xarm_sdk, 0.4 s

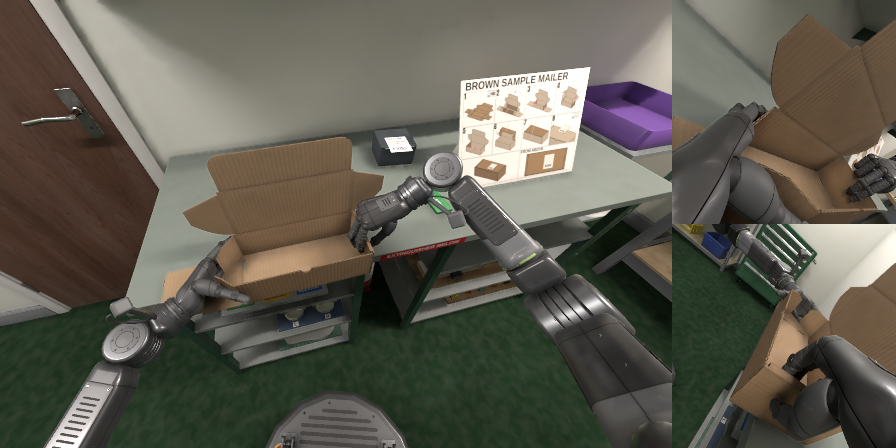R 445 -39 895, -7 24 -97, -31 92 26, 5, tips 16 36 122, 24 55 125, 8 56 123, -10 43 55, -22 42 51. L 374 210 894, 30 -95 -3, -95 -30 -2, 96, tips 19 27 117, 19 -132 106, 4 -131 108, -13 -131 105, -30 -125 84. Base. Head 3 45. Camera 98 4 1358, 66 4 -75, 6 -100 0
right.set_servo_cartesian([445.3, -39.3, 895.4, 165.2, 0.4, -161.4])
right.set_gripper_position(43)
right.move_thumb(15.9, 35.6, 121.8)
right.move_index(23.6, 55.3, 124.6)
right.move_middle(8.2, 55.6, 123.4)
right.move_ring(-10.1, 43.3, 55.3)
right.move_little(-21.9, 41.9, 50.9)
left.set_servo_cartesian([373.5, 210.3, 894.3, -154.6, -87.8, -98.1])
left.set_gripper_position(850)
left.move_thumb(18.7, 26.9, 116.6)
left.move_index(19.3, -131.8, 105.6)
left.move_middle(4.0, -130.7, 108.2)
left.move_ring(-12.5, -131.1, 104.5)
left.move_little(-30.5, -124.8, 83.7)
base.move(0.0, 0.0, 0.0)
head.move(3.2, 45.3)

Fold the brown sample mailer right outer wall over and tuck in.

right.set_servo_cartesian([445.6, -39.0, 888.8, 175.1, 0.2, -161.3])
right.set_gripper_position(3)
right.move_thumb(17.9, 60.6, 111.8)
right.move_index(19.6, 38.3, 118.6)
right.move_middle(5.2, 39.6, 116.4)
right.move_ring(-10.3, 43.3, 56.0)
right.move_little(-21.5, 41.9, 51.1)
left.set_servo_cartesian([373.2, 211.1, 887.5, 87.4, -89.7, 20.1])
left.move_thumb(16.8, 25.5, 117.2)
left.move_index(20.3, -127.0, 109.0)
left.move_middle(4.1, -130.7, 108.0)
left.move_ring(-12.7, -131.2, 104.1)
left.move_little(-31.3, -126.1, 82.5)
